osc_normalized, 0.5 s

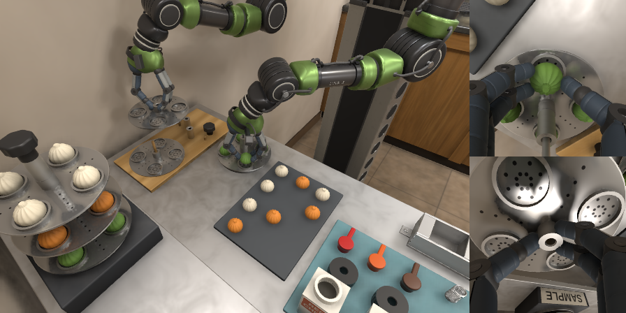R 651 -205 172, 12 25 -96, -71 70 10, 12, tips 0 -15 144, 12 15 145, -12 14 145. L 520 9 55, 0 0 -100, 77 -64 0, 25, tips 0 21 145, 12 -21 147, -12 -21 147. Base. Camera 876 417 575, -44 -57 -70, -77 64 -3

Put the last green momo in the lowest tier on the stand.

[0.000, 0.000, 0.000, 0.000, 0.000, 0.000, 1.00, 0.000, 0.000, 0.000, 0.000, 0.000, 0.000, 0.000, 0.000, 0.000, -0.002, 0.002, -0.058, 0.000, 0.000, 0.000, 0.84, 0.000, 0.000, 0.000, 0.000, 0.000, 0.000, 0.000, 0.000, 0.000, 0.000, 0.000, 0.000]
